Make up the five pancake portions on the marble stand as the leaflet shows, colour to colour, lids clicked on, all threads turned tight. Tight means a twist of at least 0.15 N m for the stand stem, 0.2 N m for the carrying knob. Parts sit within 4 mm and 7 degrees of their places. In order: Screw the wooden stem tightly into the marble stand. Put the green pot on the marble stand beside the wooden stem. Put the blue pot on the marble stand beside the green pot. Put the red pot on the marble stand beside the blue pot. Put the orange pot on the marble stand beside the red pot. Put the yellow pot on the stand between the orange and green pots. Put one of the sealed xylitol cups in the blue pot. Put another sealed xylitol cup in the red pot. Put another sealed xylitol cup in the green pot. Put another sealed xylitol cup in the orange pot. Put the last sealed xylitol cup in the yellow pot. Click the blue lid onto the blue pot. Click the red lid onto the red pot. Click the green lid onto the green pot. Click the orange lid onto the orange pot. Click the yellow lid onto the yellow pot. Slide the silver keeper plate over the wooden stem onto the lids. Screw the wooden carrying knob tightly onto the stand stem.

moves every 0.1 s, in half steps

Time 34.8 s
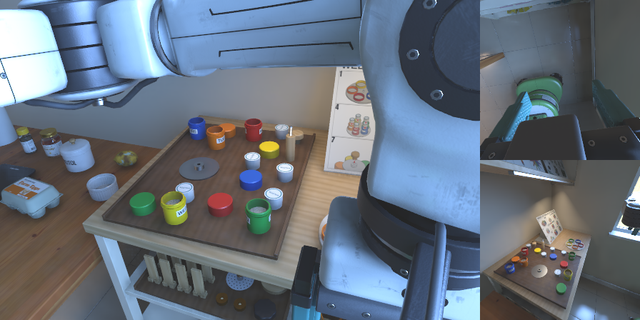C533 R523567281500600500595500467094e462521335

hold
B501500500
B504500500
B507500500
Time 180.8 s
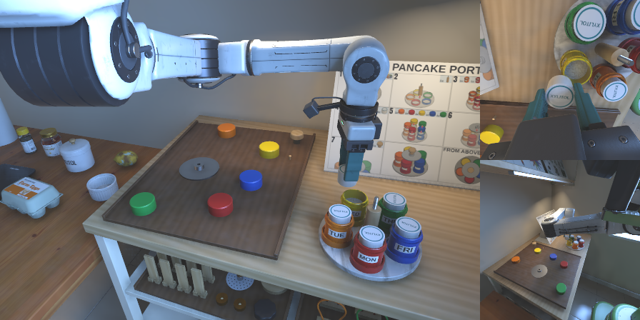C533 R554607399500600500494500400041e478551427

R513504454e527508490
R507502476e513506494
R502502492
R501500498
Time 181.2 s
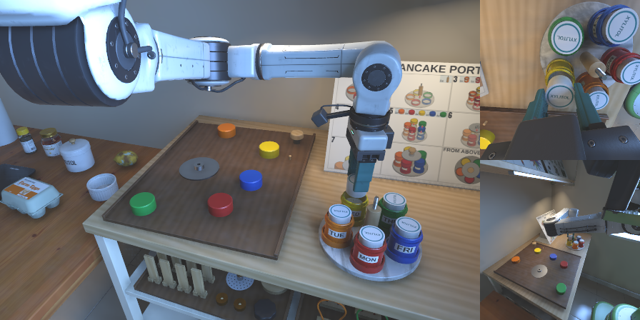C533 R557608391500600500494500400041e482552425

hold
hold
R500512500
R500524500
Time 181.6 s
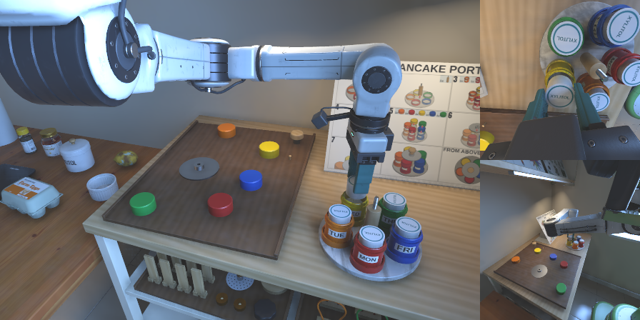C533 R557610390500600500494500400041e482552425

R498528499
R498524499
R500522500
R500520500
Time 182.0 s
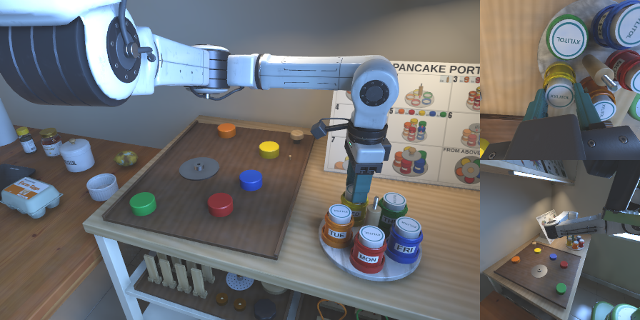C533 R557615391500600500494500400041e481555424

R500512500
hold
hold
R500500500500500500515
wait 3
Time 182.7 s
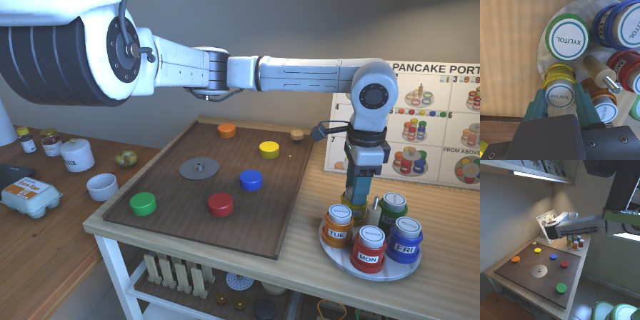C533 R557616391500600500494500400041e481556424

hold
hold
hold
hold
R500496500
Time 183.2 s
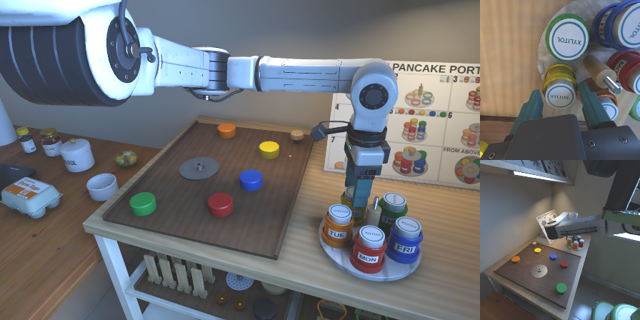C533 R557616391500600500494500400056e481556424

R500488500
R500474500
R497462501500498500500
R487464506500496500500e488478512
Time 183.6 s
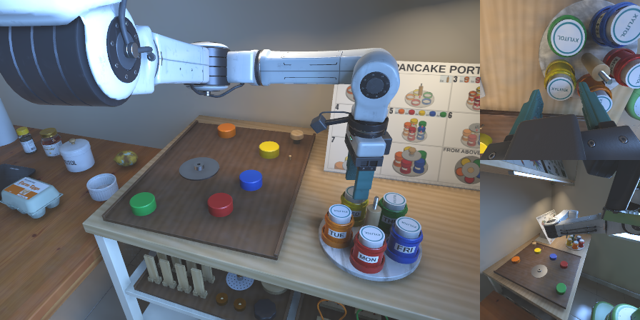C533 R557611391500600500495500400056e481554424

R474478517500492500500
R455490529500488500500
R435498542500482500500
R421500550500478500500
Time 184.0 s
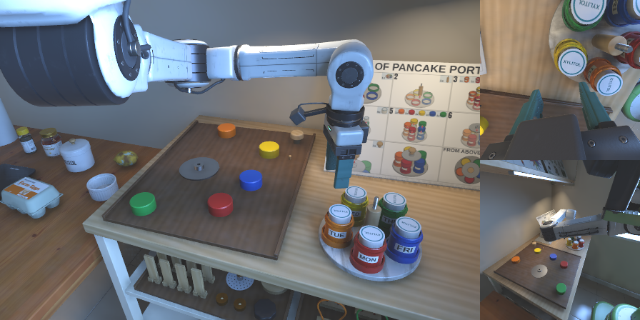C533 R545608398500600500506500400056e471553427

R416500554500476500500e402500508
R413500555500474500500e400498503
R413504555499476502500e399498497
R414514553499476502500
